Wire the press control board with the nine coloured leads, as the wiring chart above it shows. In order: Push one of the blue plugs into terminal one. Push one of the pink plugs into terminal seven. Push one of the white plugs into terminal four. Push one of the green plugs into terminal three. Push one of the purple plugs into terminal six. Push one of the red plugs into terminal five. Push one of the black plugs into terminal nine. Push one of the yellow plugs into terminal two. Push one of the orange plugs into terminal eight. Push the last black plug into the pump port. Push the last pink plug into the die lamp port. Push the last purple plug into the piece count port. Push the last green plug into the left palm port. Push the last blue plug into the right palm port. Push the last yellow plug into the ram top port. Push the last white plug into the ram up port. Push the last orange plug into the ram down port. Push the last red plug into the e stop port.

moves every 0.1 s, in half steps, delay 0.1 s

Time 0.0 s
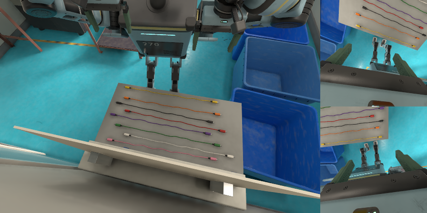C564 R458586368500600499401500511110e393568390 L543593351500600499401500511110e607576374

hold
R500494502 L500494502
R500480504498500500500e500482504 L500478502498500500500e500480504
R500462504e501462508 L500460504e501462508
R501448506498500500500e503450512 L501448506498500500500e499450510
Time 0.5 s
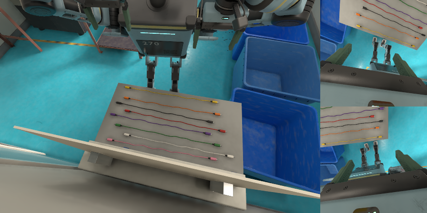C564 R458583369499600498401500511110e393567390 L543589351500600498401500511110e607574374

R500442504e507450511 L500444504e495450509
R500446502e507452511 L500446502e495452509
R500452500498500500500e504454514 L500452500498500500500e497454510
R500460500e503458512 L500460500e497458510
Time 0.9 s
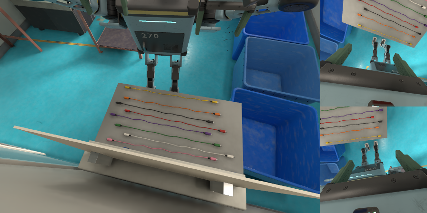C564 R458571370499600498401500511110e394556393 L544577352499600498401500511110e606563376

R500464500e503462512 L500464500500500500500e497462510
R500470496502500500500e503466510 L500470496502500500500e495464509
R499484492504500500500e501470512 L499484492504500500500e497468510
R499500488504500500500 L499502490
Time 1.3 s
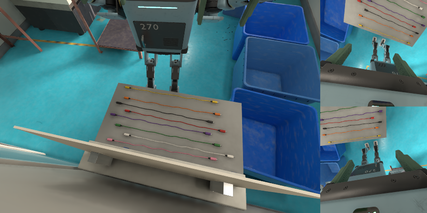C564 R458563370499600498401500510110e395547396 L543569352499600498401500511110e606554378

L499508492502500500500
hold
L500492502
hold
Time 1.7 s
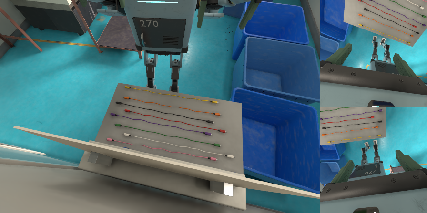C564 R458564368499600500401500511110e395546396 L543571350500600500401500511110e605553379

hold
R500500500
L497502494498500500500
L497504490494500503500
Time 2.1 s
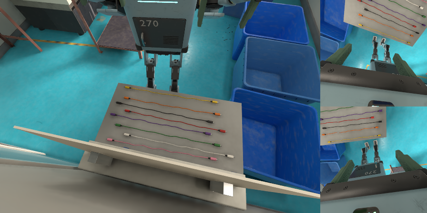C564 R458564368499600499401500511110e395545396 L543571350500600499401500511110e605553379

L496508486493498505500
L496510480491498505500
L493514475489498505500e505518491
L492516469487498508500e507524489
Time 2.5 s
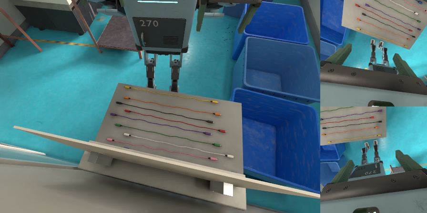C564 R458564369499600499401500511110e395546396 L542573347497600493401497510110e606554379

L492516465485496510500e507522489
L491516461483496510500e511522493
Re500500500 L491516457479496510500e509524493
L492520451477496511500e513532492
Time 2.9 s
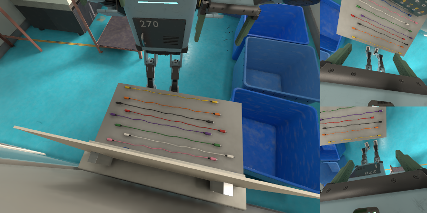C564 R458564368499600499401500511110e395546396 L540576339490598481401491508110e608559377

L492514447473498513500e511532493
L492516445471498513500e511534493
L491510443469496514500e514532496
L493510440467496514500e515542494
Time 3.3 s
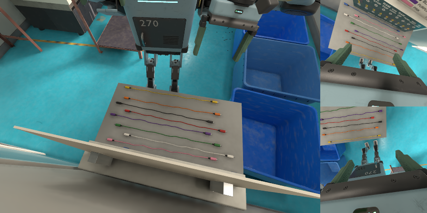C564 R458564369499600499401500511110e395545396 L539580327482591462402484508110e610566375

L495502440465498514500e516542496
L499496440463500514500e520542502
L501490441459500515500e521544504
L504484445457498513500e521546506
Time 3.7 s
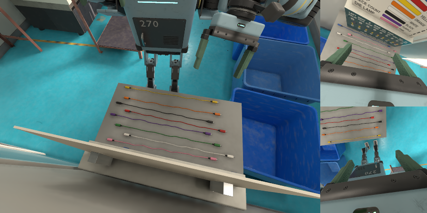C564 R458564368499600499401500511110e395546396 L538580313474575439404476512110e614575374

L506478449455500511500e521546508
L507472455451502510500e521548510
L508466461449504508500e521550512
L508452469444508506500e520546514
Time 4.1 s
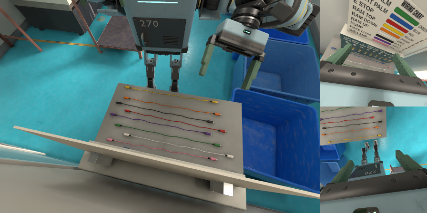C564 R458564368499600499401500511110e395546396 L539575303468548418406475521110e618585376

L505442475440512501500e518546514
L500436484435514493500e514548513
L496426496428516486500e512546513
L493430509425516478500e510546513
